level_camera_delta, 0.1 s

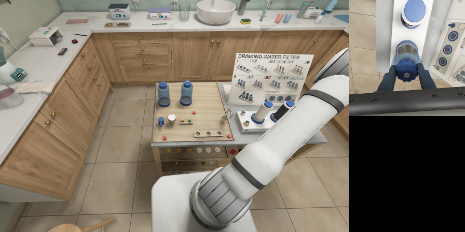R 676 507 490, 1 100 0, -25 0 97, 41. Base. Camera 702, 0 80 61, 100 0 0

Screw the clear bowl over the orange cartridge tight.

R501500500500558501493 B500500500
